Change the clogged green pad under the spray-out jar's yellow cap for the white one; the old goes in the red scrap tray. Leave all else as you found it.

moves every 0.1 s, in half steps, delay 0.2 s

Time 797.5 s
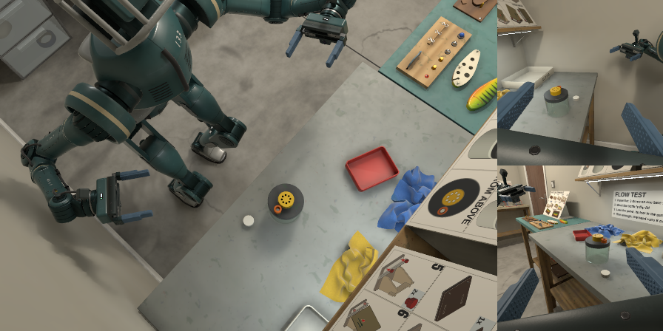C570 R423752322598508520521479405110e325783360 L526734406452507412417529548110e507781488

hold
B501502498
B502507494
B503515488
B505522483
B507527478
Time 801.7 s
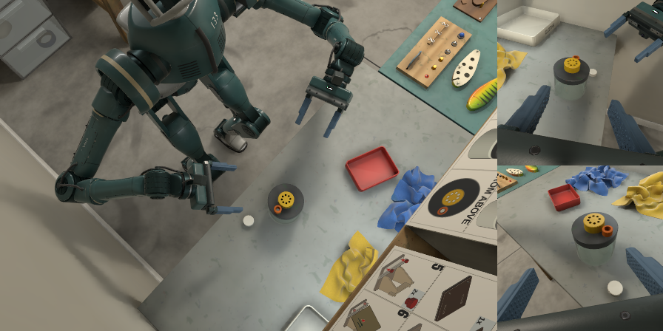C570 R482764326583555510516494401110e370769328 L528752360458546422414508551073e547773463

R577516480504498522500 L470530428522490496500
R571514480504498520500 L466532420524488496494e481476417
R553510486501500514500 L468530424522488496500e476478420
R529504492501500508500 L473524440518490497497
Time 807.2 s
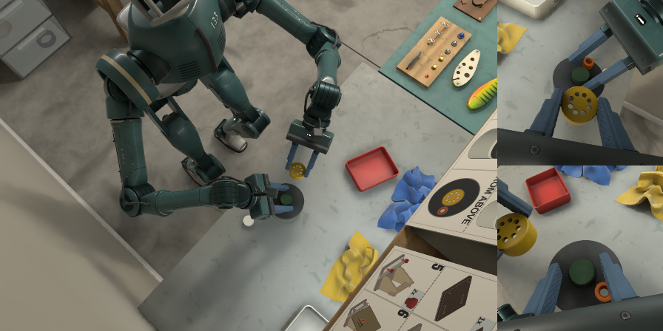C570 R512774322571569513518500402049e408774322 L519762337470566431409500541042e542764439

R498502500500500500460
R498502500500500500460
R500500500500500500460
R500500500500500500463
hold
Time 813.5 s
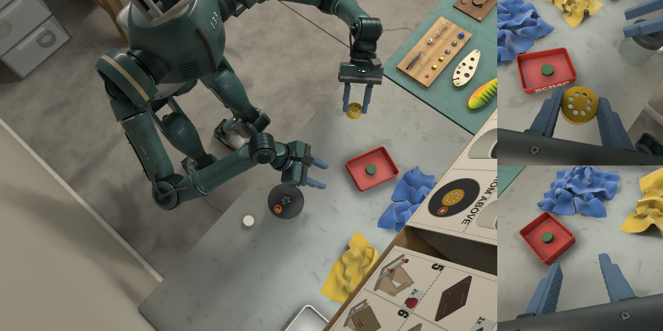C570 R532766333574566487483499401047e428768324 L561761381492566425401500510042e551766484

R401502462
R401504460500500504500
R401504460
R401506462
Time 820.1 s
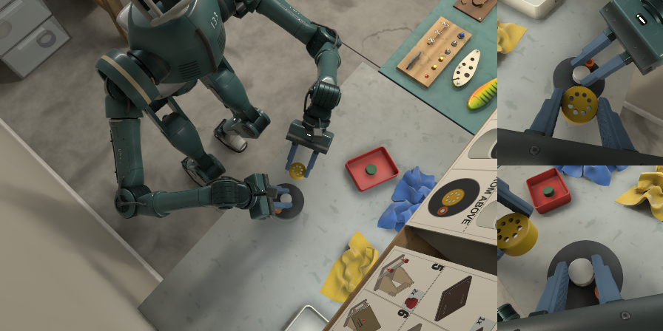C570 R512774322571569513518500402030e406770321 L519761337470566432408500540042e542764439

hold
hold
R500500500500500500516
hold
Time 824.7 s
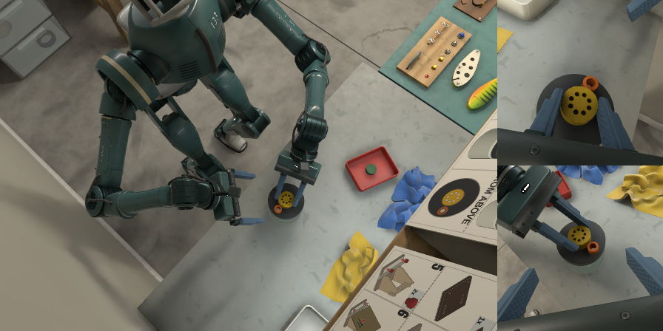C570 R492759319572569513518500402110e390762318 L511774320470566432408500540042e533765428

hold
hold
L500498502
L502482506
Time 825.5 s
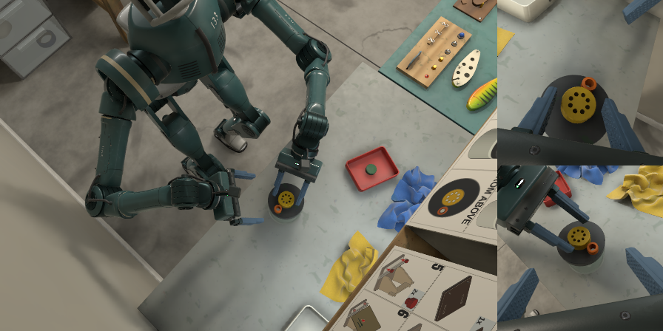C570 R492759319572569513518500402110e390762318 L512769323470566432408500540064e536763429

L531448566500500500533
L524460552
L515474535
L507488515
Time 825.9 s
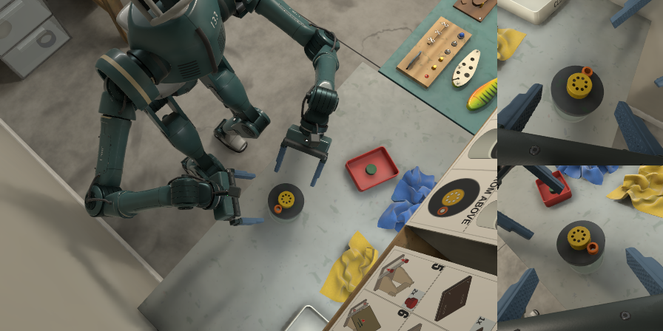C570 R492759319572569513518500402110e390762318 L519758336470566431408500540100e542761438

L502496504
L500500500
hold
hold
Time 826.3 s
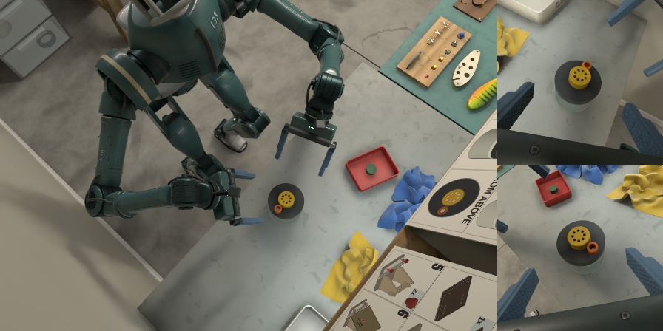C570 R492759319572569513518500402110e390762318 L520755339470566431408500540110e543761439

hold
hold
hold
hold
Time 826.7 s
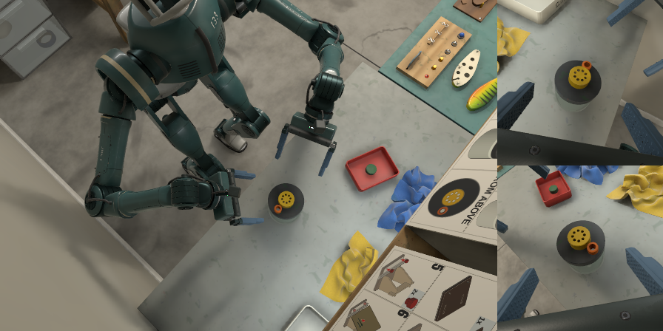C570 R492759319572569513518500402110e390762318 L520755339470566431408500540110e543761439

hold
hold
hold
hold
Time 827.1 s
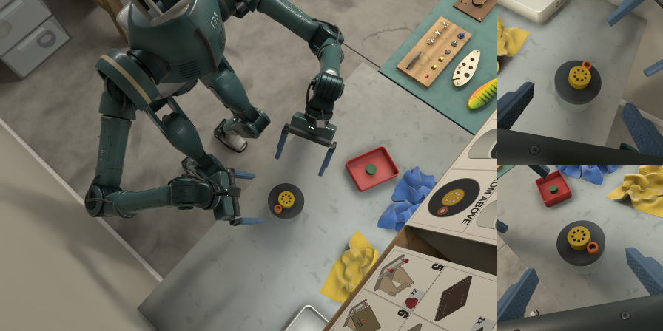C570 R492759319572569513518500402110e390762318 L520755339470566431408500540110e543761439

done
